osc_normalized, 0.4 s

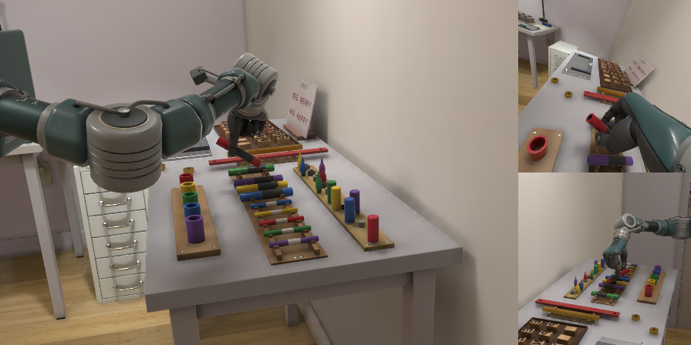R 506 113 895, -27 21 -94, 18 97 17, 5, tips 15 32 124, 16 59 126, 7 45 63, -10 42 56, -22 42 51. Base. Camera 526 -985 1177, 3 95 -30, 100 -5 -7

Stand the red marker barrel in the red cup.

[-0.131, -0.068, 0.114, 0.146, 0.410, -0.193, 1.00, 0.000, 0.000, 0.000, 0.000, 0.000, 0.000, 0.000, 0.000, 0.000, 0.000, 0.000, 0.000, 0.000, 0.000, 0.000, 0.000, 0.000, 0.000]
